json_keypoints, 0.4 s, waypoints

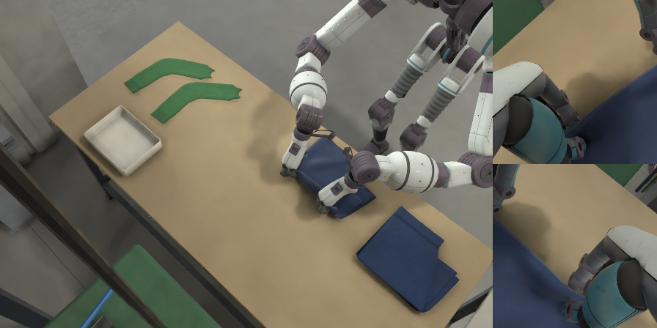R 796 -28 27, -8 -1 -100, 98 18 -8, 3, tips 24 50 151, 31 73 154, 5 72 154. L 799 160 28, -8 0 -100, -98 17 8, 3, tips 23 -50 150, 29 -74 154, 6 -73 153. Base. Camera 1488 541 1677, -30 -38 -88, -76 65 -2
{"right": {"points": [805.9, -27.1, 146.1, 784.5, -29.8, 27.5, 807.0, -25.6, 25.6], "thumb": [24.2, 49.5, 151.5], "index": [31.1, 73.4, 154.5], "middle": [5.4, 72.3, 154.0]}, "left": {"points": [808.8, 160.3, 147.2, 787.7, 162.4, 28.5, 810.3, 158.6, 26.7], "thumb": [22.7, -49.9, 150.2], "index": [28.8, -74.1, 154.1], "middle": [5.9, -72.6, 153.5]}, "base": [0.0, 0.0, 0.000]}

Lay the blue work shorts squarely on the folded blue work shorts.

{"right": {"points": [791.2, -26.9, 180.5, 774.6, -29.2, 61.3, 794.3, -25.6, 60.2], "thumb": [26.0, 78.6, 138.2], "index": [29.2, 49.4, 144.4], "middle": [6.2, 61.5, 148.9]}, "left": {"points": [794.9, 160.4, 180.2, 777.4, 162.8, 61.1, 797.1, 159.7, 59.8], "thumb": [25.4, -75.2, 138.8], "index": [28.8, -50.3, 145.1], "middle": [6.9, -61.7, 149.6]}}
